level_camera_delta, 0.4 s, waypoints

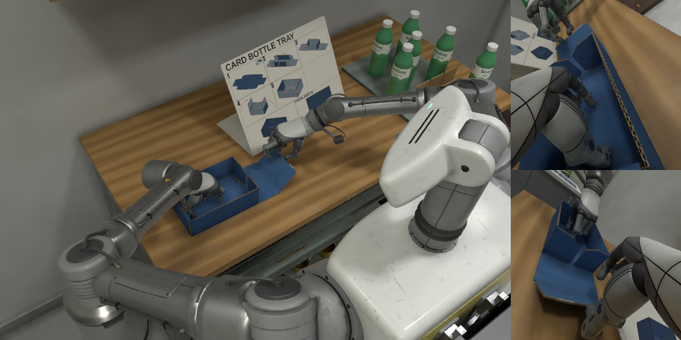R 76 1058 969, -33 94 -6, -92 -33 -21, 26, tips 15 21 119, 17 79 123, 7 47 80, -11 43 71. L -126 1099 818, -1 100 1, -77 0 -64, 43, tips 12 -10 131, 16 -91 133, 6 -47 80, -11 -43 71. Base. Camera 1115, 1 75 66, 100 -1 0

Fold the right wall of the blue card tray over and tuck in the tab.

R457486477498500504481t503517499i500500500m500500500r500500500 L500515497499501500497t501497499i501500501m500500499r500500499 B500500501
